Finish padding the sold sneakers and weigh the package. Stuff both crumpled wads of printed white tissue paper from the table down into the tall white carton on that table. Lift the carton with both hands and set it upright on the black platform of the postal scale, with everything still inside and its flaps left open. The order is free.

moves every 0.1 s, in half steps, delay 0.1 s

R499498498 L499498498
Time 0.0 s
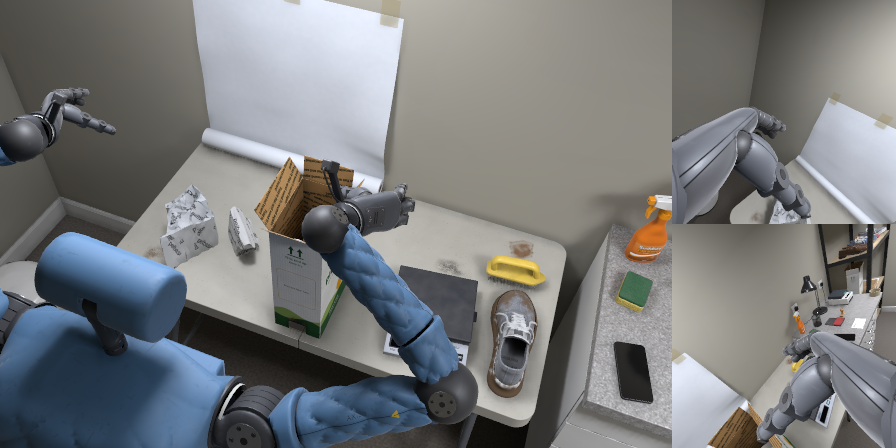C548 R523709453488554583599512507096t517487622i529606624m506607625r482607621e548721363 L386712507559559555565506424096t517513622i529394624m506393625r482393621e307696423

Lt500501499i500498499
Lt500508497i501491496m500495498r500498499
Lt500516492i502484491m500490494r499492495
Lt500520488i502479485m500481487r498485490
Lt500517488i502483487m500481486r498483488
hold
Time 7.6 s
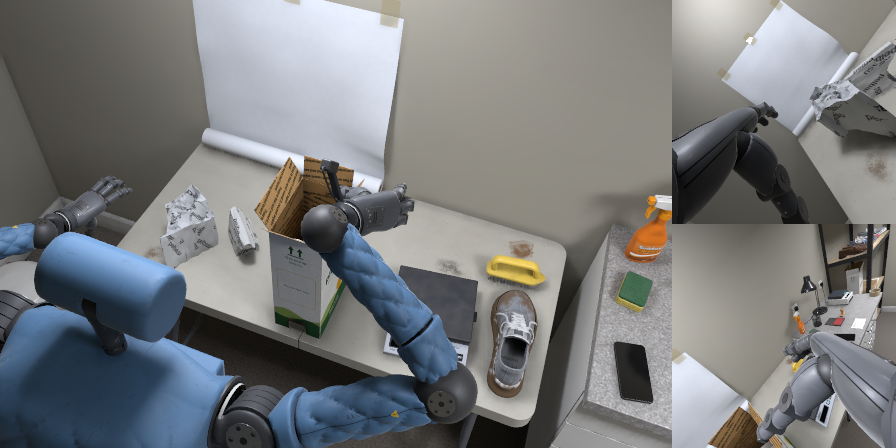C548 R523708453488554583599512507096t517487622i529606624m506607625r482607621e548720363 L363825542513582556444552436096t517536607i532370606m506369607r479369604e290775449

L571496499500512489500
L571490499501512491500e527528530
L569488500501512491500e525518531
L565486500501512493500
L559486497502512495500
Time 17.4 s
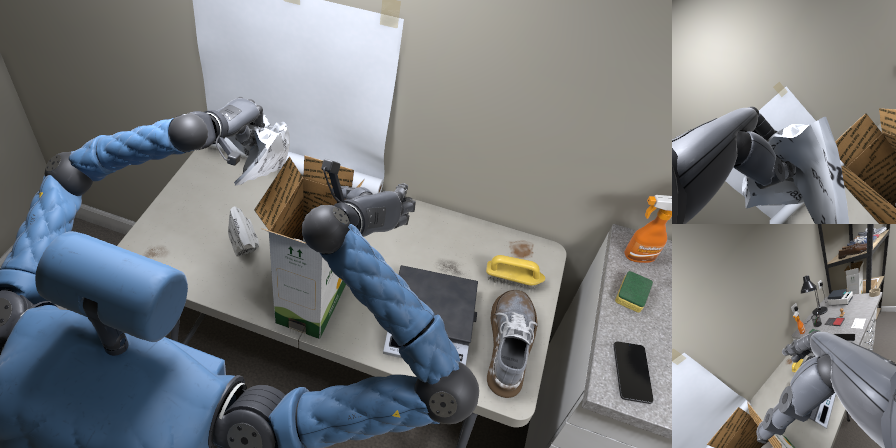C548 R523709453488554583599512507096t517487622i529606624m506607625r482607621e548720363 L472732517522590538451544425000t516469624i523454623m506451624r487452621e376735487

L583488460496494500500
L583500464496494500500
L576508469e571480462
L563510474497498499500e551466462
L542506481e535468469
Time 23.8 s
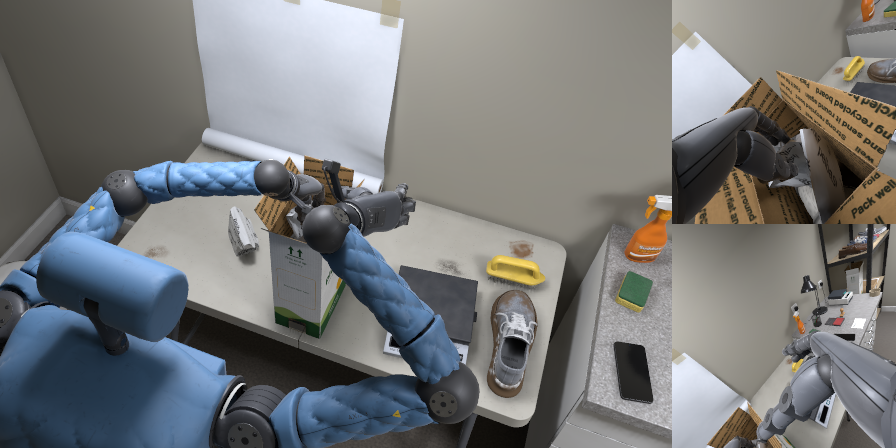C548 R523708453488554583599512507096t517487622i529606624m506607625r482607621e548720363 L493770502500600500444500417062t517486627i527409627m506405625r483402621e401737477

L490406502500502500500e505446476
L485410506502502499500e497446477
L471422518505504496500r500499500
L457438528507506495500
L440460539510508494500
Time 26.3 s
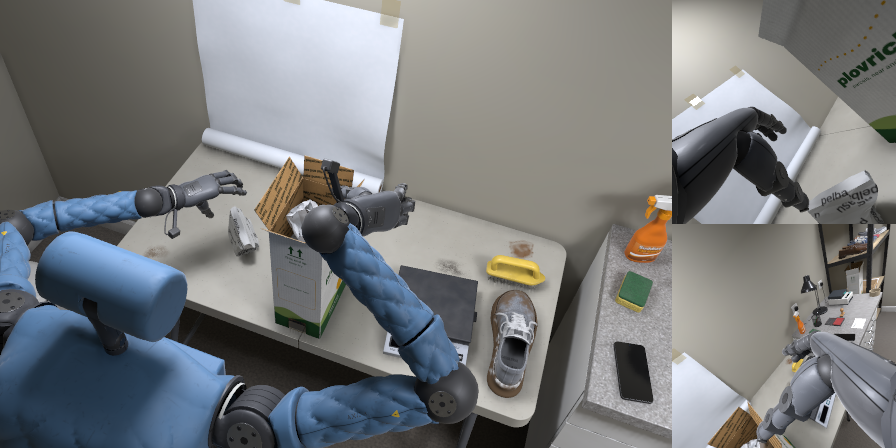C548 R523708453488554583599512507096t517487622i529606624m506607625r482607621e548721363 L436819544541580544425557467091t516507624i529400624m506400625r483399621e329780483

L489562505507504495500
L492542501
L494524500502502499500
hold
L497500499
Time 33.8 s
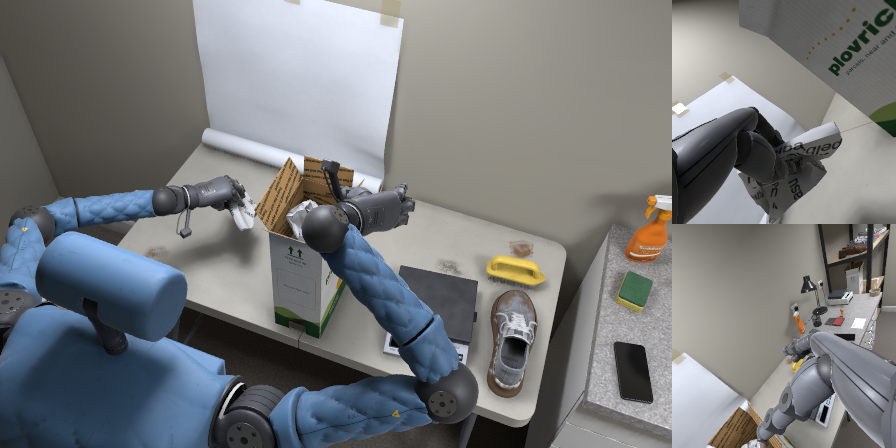C548 R523708453488554583599512507096t517487622i529606624m506607625r482607621e548721363 L447812549544579542420556477000t516468624i523453624m506450625r487452621e340768489

L515390483500510506500
L515390483500510506500
L515390483500510504500
L513390484500510504500
L513388484500512506500
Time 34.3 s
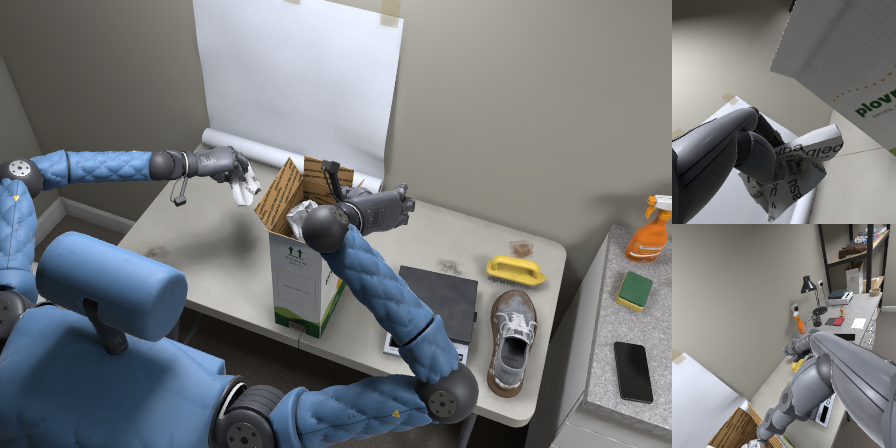C548 R523708453488554583599512507096t517487622i529606624m506607625r482607621e548721363 L451786545544581538417553484000t516468624i523453624m506451625r487452621e346732487

L515388483500510506500e555382456
L517392482500510506500e551408455
L521400476499510507500e550428458
R497498499 L528408469499510509500e549442461
L540418460497510510500e549456467
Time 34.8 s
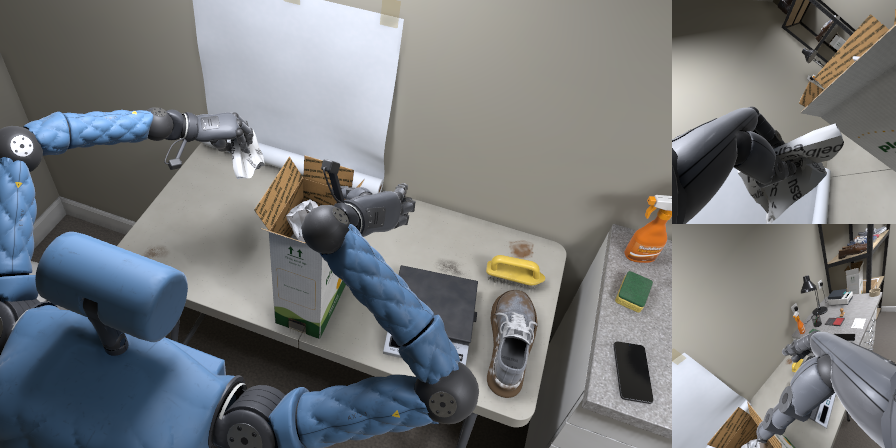C548 R523709453488554583599512507096t517487622i529606624m506607625r482607621e548721363 L456758540543584534412548493000t516468624i523453624m506451625r487452621e359707475

L551428449496510510500e553466470
L560438441494510511500e558474472
L566448434494510511500e559484476
L567456432494508511500e557492481
L567470432494508511500e555500486
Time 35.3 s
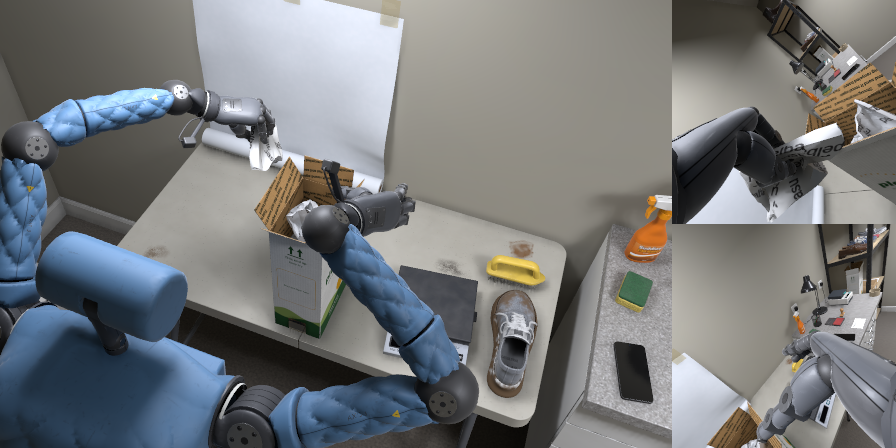C548 R523709453488554583599512507096t517487622i529606624m506607625r482607621e548721363 L471741525536590526407537500000t516468624i523453624m506451625r487452621e373700467

L564482430494508511500e554504489
L563498427494508511500e552510494
L560506430495508509500e547516498
L549510441496508506500e540518499
L537508453498506505500e533518502
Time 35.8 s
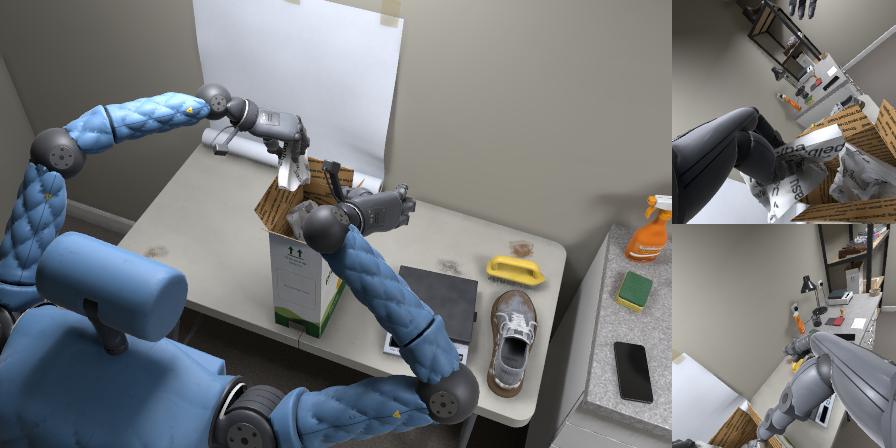C548 R523709453488554583599512507096t517487622i529606624m506607625r482607621e548721363 L490740505528594518404527506000t516468624i523453624m506451625r487452621e386702464

L524504469497504503500e523516504
L511500480e516510502
Le508506503
hold
hold
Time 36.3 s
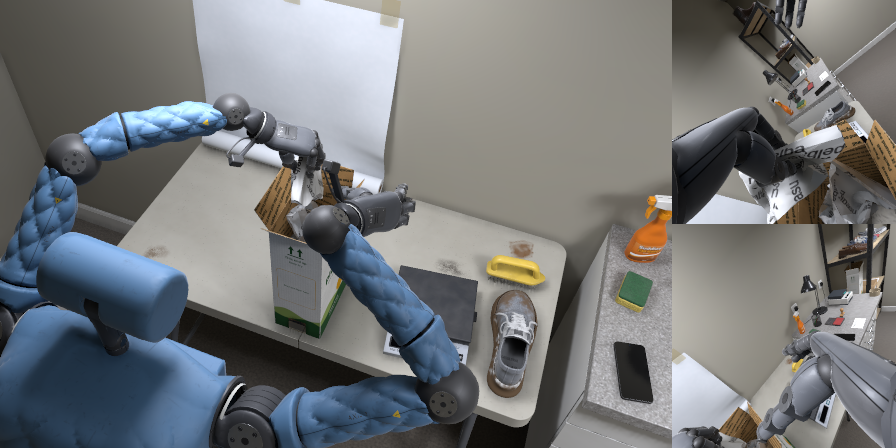C548 R523709453488554583599512507096t517487622i529606624m506607625r482607621e548720363 L494741500526595517404525507000t516468624i523453624m506451625r487452621e389703464

hold
hold
hold
L495498498
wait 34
L496504500500498504500
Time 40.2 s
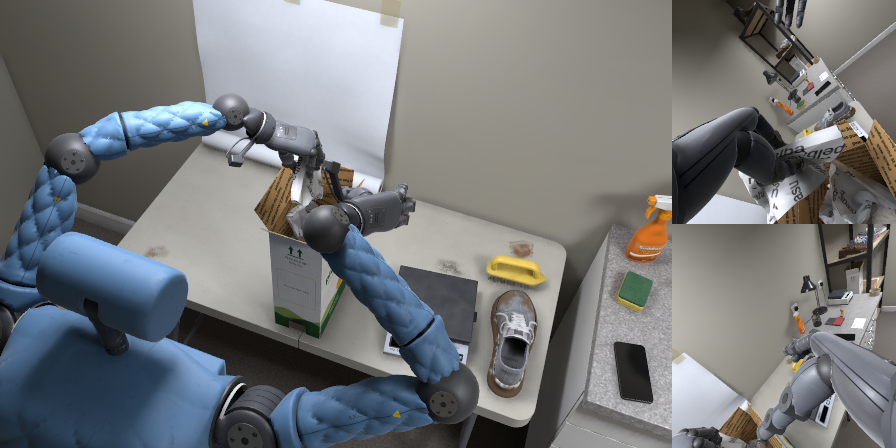C548 R523709453488554583599512507096t517487622i529606624m506607625r482607621e548721363 L494741500526595517403525507000t516468624i523453624m506451625r487452621e388703464

L494514500497498510500e515514505
L492528501493496516500e522522511
L491542504491494521500e531528511
L491550504489494526500e541538511
L491558504489492531500e547550513
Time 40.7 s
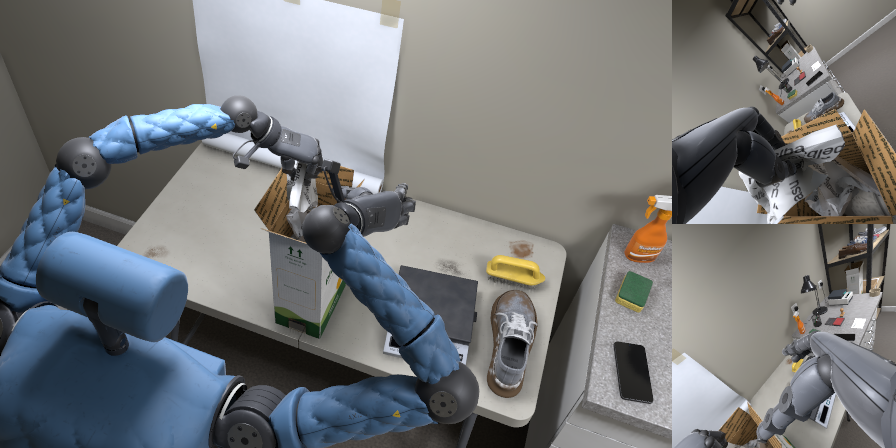C548 R523709453488554583599512507096t517487622i529606624m506607625r482607621e548721363 L492751501509599511400509502000t516468624i523453624m506451625r487452621e394709466

L491558506490492528500e545554514
L493556503492494523500e539552512
L494554500494496517500e531550513
L496552500495496513500e527546513
L497548499494496511500e525544507
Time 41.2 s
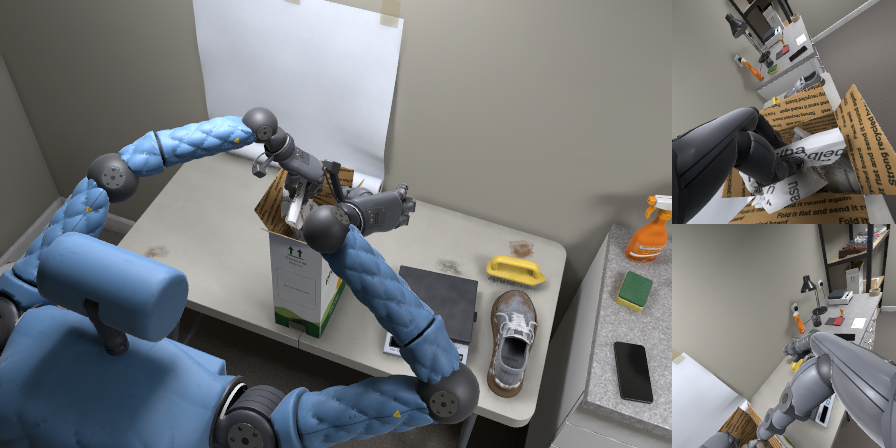C548 R523709453488554583599512507096t517487622i529606624m506607625r482607621e548720363 L491767502489599503401489496000t516468624i523453624m506451625r487452621e403721469

L499548498496498510500e526544505
L497548499497498510500e522542506
L497544497499498507500m500501500e515538509
L497542497498498505500e507536508
L496540500e506532510
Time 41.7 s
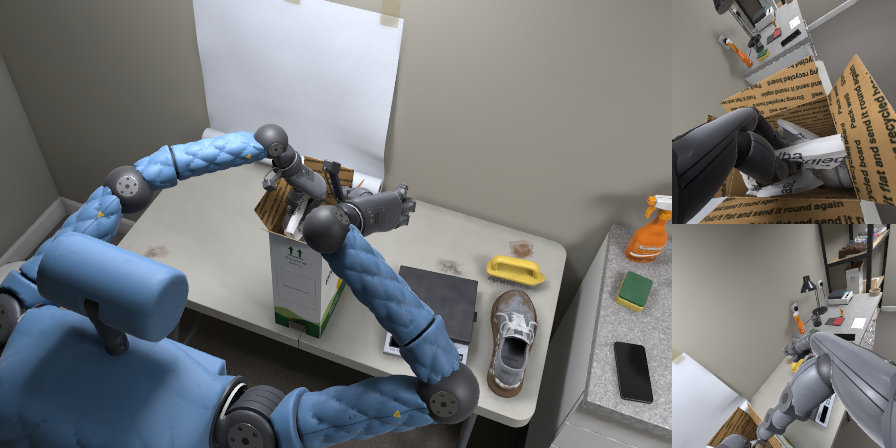C548 R523709453488554583599512507096t517487622i529606624m506607625r482607621e548721363 L491780502480598500402480495000t516468624i523453624m506451625r487452621e407731471

L496538500e503528512
L497538497500500500500e499532513
L497536497e502534514
L495536498501500502500e503536507
L495534498e504536509
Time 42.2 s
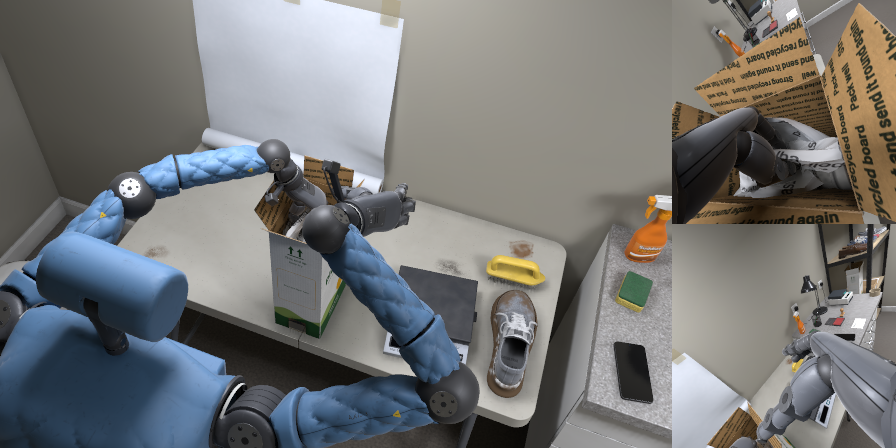C548 R523709453488554583599512507096t517487622i529606624m506607625r482607621e548720363 L491792502479598500402479495000t516468624i523453624m506451625r487452621e406738475

L497530497e500528506
L497520497e504524505
L497512497498500501500
hold
L497502497500500500500
